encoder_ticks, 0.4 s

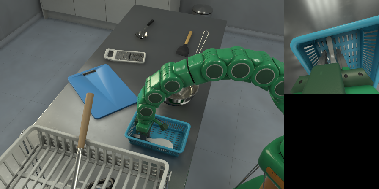R joints 24 15 6 18 -10 21 21, 643 -348 907, 0 0 -100, -75 -67 1, 32. Camera 1016 340 1894, -33 -65 -68, -90 44 2
2317,2217,2114,2251,1939,2291,2283,32

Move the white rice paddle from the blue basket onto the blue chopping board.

2318,2217,2115,2252,1938,2289,2282,10
